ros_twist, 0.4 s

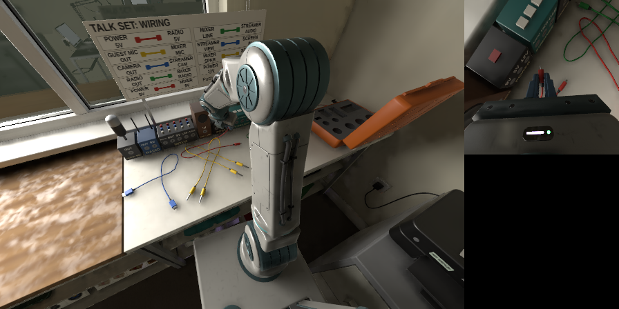R 557 -46 80, 34 -36 -87, -72 -69 0, 10. Base. Camera -3 125 548, 62 -21 -75, -32 -95 0

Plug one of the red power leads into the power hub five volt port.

twist: {linear: {x: 0.018, y: 0.016, z: -0.005}, angular: {x: 0.01, y: 0.00, z: 1.10}}
gripper: {position: 0.000}
cmd_vel: {linear: {x: 0.000, y: 0.000}, angular: {z: 0.000}}
